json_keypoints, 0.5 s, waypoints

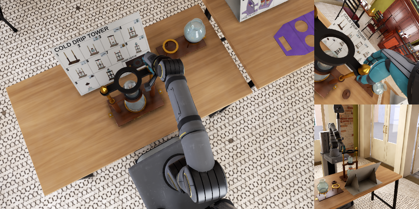R 449 -74 376, -1 -1 -100, 100 3 -1, 36, tips 12 15 104, 18 63 105, 4 63 105. Base. Camera 136 74 1210, 21 -12 -97, -48 -88 0
{"arm": {"points": [450.0, -73.1, 496.0, 421.4, -74.7, 376.2, 477.1, -73.0, 375.9], "thumb": [12.2, 14.8, 104.5], "index": [17.5, 63.1, 104.9], "middle": [3.6, 63.3, 105.3]}, "base": [0.0, 0.0, 0.000]}

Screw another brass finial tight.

{"arm": {"points": [450.5, -75.7, 496.5, 438.5, -101.5, 376.6, 461.8, -50.5, 376.4], "index": [18.4, 63.4, 104.9], "middle": [3.6, 63.2, 105.3]}, "base": [0.0, -0.5, 0.000]}
